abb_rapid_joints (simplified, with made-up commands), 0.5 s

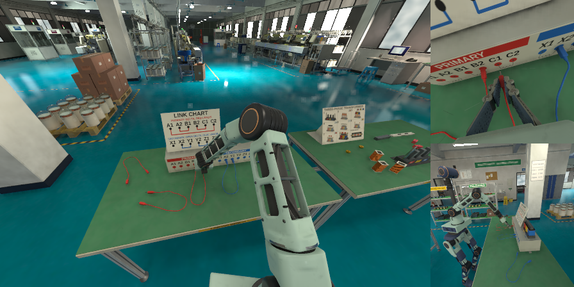R joints -7 53 28 101 72 -24 -77, 620 281 67, 54 16 -83, 28 -96 -1, 12. Torso joints 402. Base. Camera 6 143 752, 79 7 -61, 9 -100 0
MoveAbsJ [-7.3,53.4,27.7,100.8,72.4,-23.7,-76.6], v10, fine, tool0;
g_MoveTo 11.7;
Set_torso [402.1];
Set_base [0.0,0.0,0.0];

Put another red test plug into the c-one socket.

MoveAbsJ [-8.3,54.6,26.4,97.0,76.0,-22.3,-81.0], v40, fine, tool0;
g_MoveTo 0.0;
